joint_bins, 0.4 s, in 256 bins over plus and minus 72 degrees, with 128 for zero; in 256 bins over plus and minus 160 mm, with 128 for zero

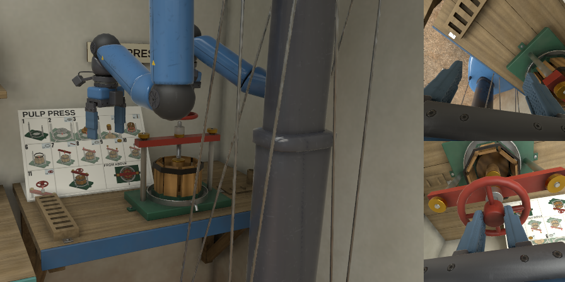R joints -39 3 117 -7 -113 38, 388 2 1047, 17 -1 -99, 4 100 0, 31. L joints 8 -12 125 0 -113 -160, 347 252 1003, 0 0 -100, 46 -89 0, 94. Torso joints 835. Base. Camera -803 650 1270, 82 -53 -23, -53 -85 5

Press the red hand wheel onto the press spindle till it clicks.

128 126 124 128 134 129 1 128 128 128 128 128 128 255 128 128 128 128
